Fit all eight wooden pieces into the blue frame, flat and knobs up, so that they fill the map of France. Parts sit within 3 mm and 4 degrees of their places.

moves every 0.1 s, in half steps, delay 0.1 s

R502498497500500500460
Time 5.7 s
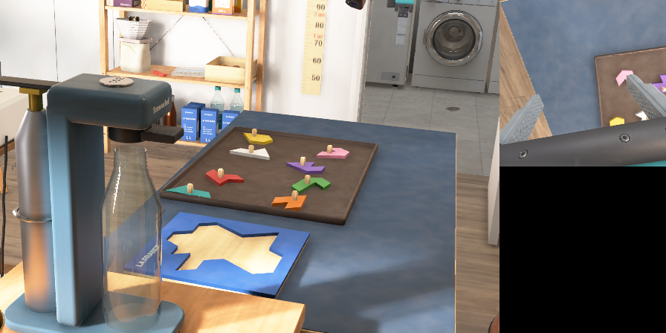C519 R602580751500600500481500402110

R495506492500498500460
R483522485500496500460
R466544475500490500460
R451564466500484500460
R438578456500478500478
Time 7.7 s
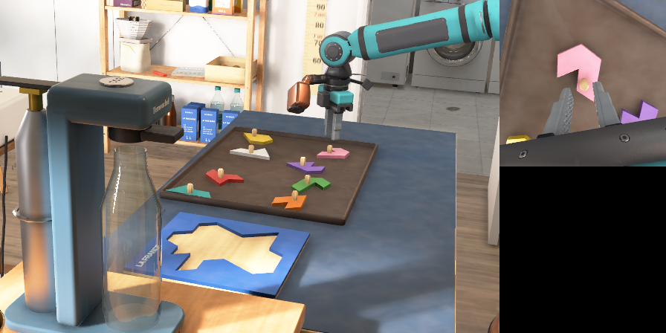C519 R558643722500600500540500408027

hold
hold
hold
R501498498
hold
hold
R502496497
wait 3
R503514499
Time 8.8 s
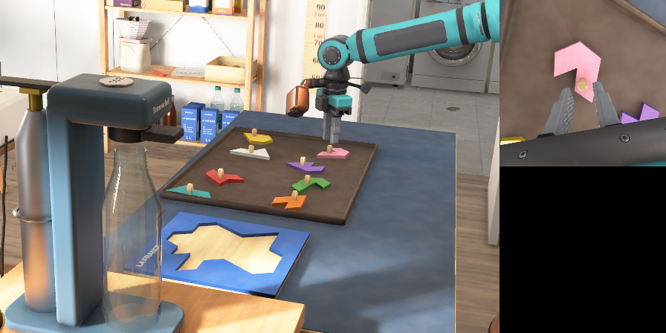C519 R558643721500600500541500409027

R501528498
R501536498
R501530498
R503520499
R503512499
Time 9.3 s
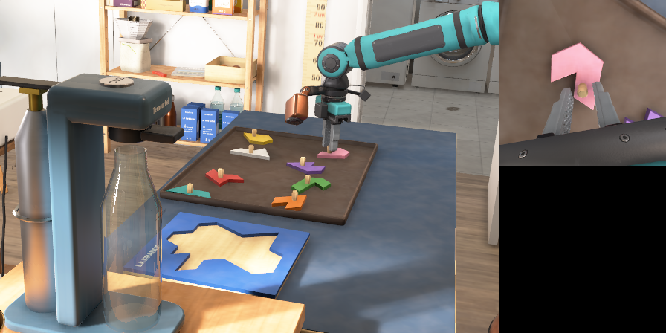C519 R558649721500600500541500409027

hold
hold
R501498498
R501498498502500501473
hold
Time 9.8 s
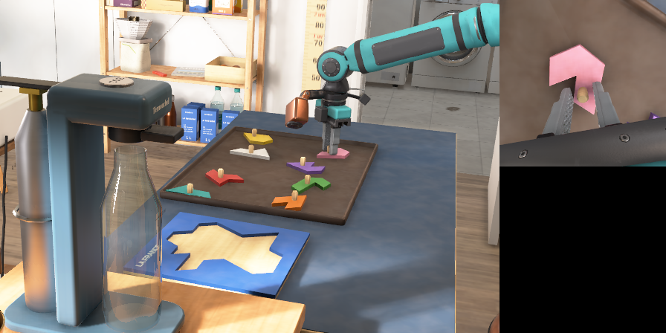C519 R558651721500600500541500409021

hold
hold
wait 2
R501472498
R500448496
R495430474500502500500
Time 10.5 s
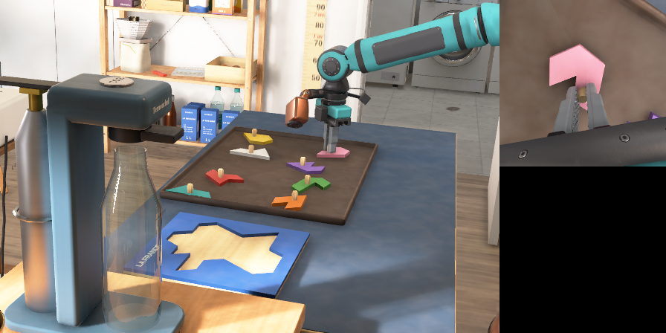C519 R557647721500600500541500409012

R485432447
R472450414500506500500
R465468391500508500500
R461484374500512500500
R460492369499516502500
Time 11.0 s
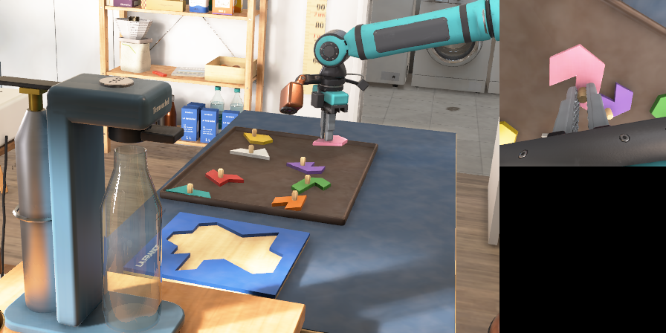C519 R552637703500600501537501407012

R460496369497518501500
R459498370497520501500
R459498370497522501500
R459500370499522502500
R461498370499522502500
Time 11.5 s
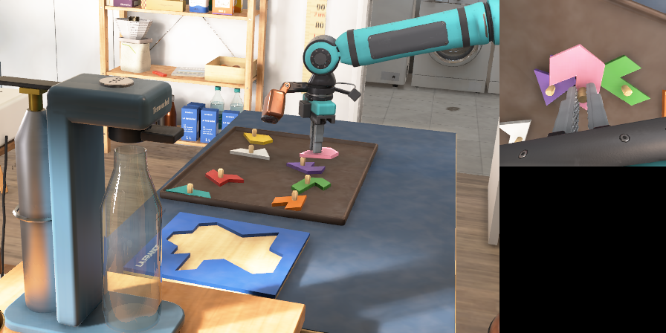C519 R543637675500600500522500402012

R461496370500522500500
R460496371500522500500
R459498370500522500500
R458500372499522502500
R460498371497524501500
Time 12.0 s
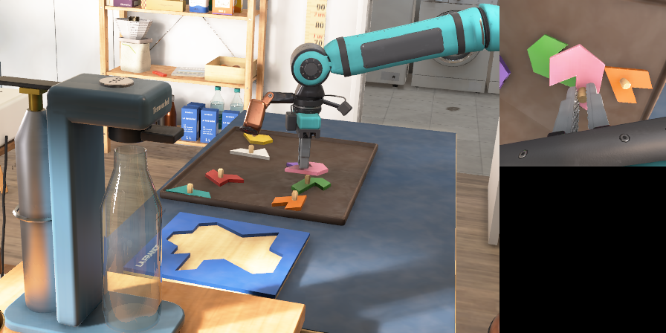C519 R533637647500600501505501400012

R460498371497524501500
R460498371497522501500
R460496371499522502500
R459496373500522500500
R459496373500522500500
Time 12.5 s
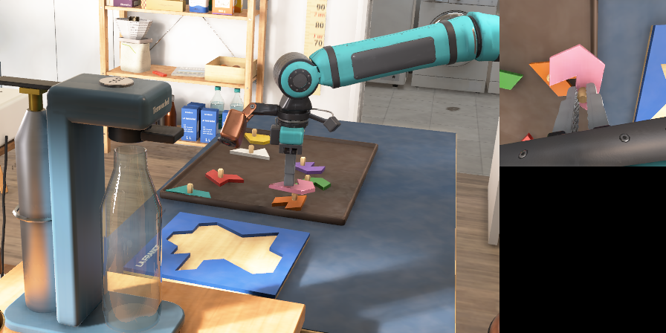C519 R524637618500600500488500401012

R459498373500522500500
R460498371499522502500
R462498372499522502500
R462498372497522501500
R459498373497522501500
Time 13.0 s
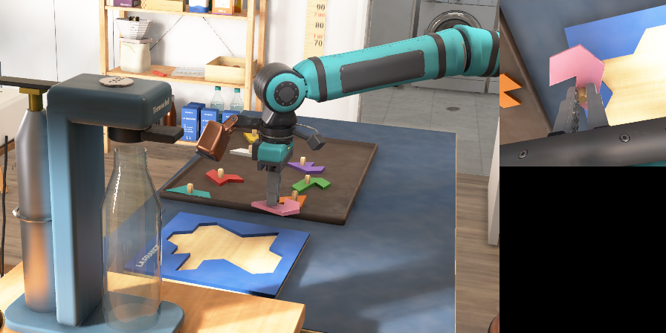C519 R514637587500600500470500405012

R459498373498520499500
R462500377500518500500
R466504389500516500500
R471508404499512502500
R479514429497508501500
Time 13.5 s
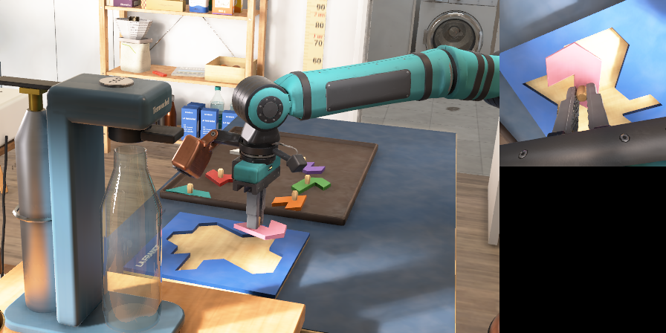C519 R507639564500600501458501409012

R487518452497506501500
R493514477
R499504490500502500500
hold
hold
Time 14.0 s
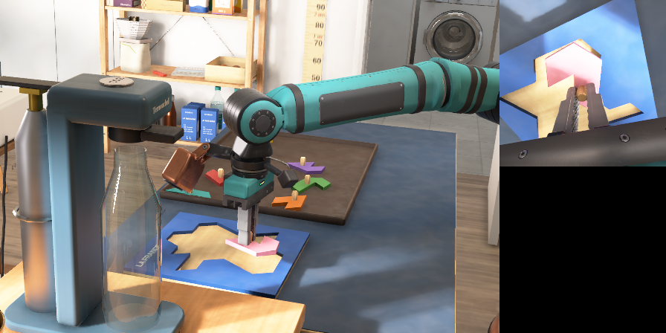C519 R505641558500600500456500410012

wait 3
R502496504
R503496507
hold
hold
R502496501
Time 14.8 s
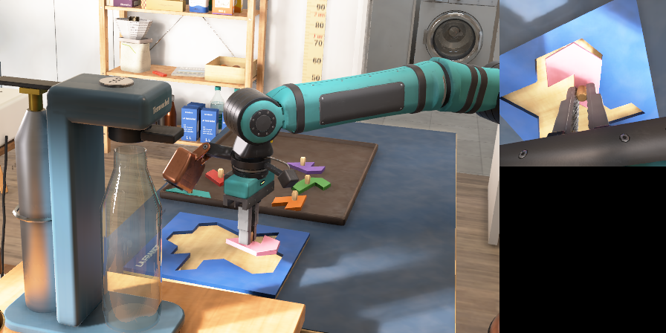C519 R505641558500600500456500410012

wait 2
R499498502502510504500
R499502502504518505500
R499512502504516505500
R501524503502508504500
R501530503
R502530501
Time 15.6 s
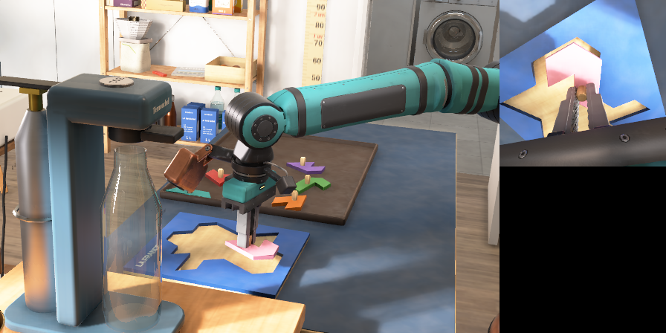C519 R504645558497600502449501414012

R502524501
R503518499
R503512499
R502508497
R502506497
